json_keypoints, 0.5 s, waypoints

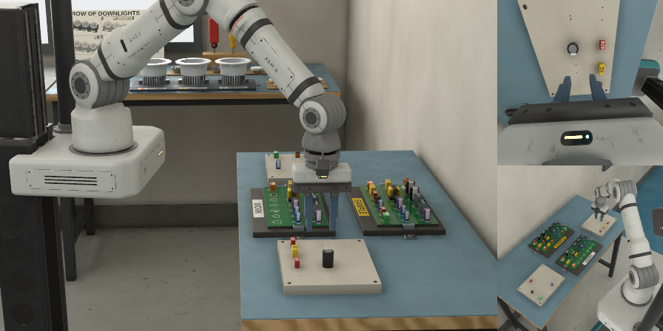R 602 -329 86, 0 0 -100, -99 -16 0, 35. Base. Camera 670 -1866 680, -13 95 -29, 99 13 -1
{"arm": {"points": [602.2, -329.4, 205.7, 629.8, -325.0, 85.8, 575.2, -333.8, 85.6]}, "base": [0.0, 0.0, 0.000]}

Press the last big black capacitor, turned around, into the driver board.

{"arm": {"points": [619.9, -380.7, 190.0, 647.8, -376.8, 70.1, 593.1, -385.5, 69.9]}, "base": [-0.1, 0.0, 0.000]}
